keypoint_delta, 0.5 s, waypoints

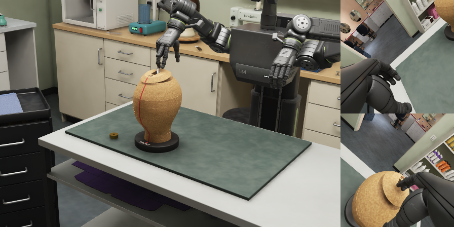R 7 433 1610, 0 100 0, -59 0 -81, 81, tips 13 -11 103, 20 88 105, 5 89 105, -8 33 55, -18 33 50. L 369 469 1517, 0 100 0, 59 0 81, 45, tips 13 -10 104, 18 -68 105, 3 -68 106, -11 -69 102, -23 -70 91. Base. Camera 1591, 1 36 93, 100 -2 0

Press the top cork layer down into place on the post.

R500512500497500496503500504t500499500i500501500m501500500r500500500l500499500 L500500501502500503497500495t500500500i500499500m500500500r500500500l500500500 B500500500
